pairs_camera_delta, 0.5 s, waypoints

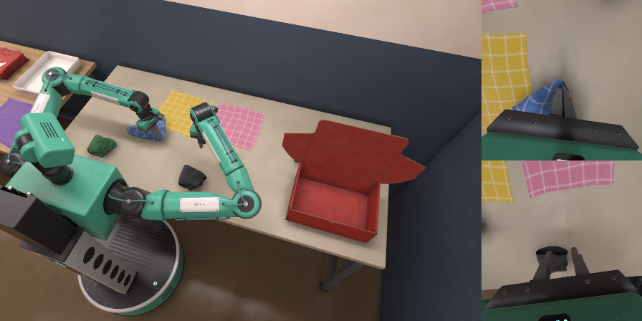R -147 -61 1280, -2 54 84, 97 21 -12, 38. L -403 -129 1436, 17 59 79, -58 71 -40, 2. Base. Camera 2019, 1 -54 -84

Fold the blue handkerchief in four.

R: position x=+2 y=+3 z=+2 rotation rx=-0.1 ry=+1.5 rz=+2.4 | L: position x=+13 y=+27 z=+14 rotation rx=-0.1 ry=+0.5 rz=+0.0 grip=-1 | base forward=+0 left=+0 turn_left=+0.0
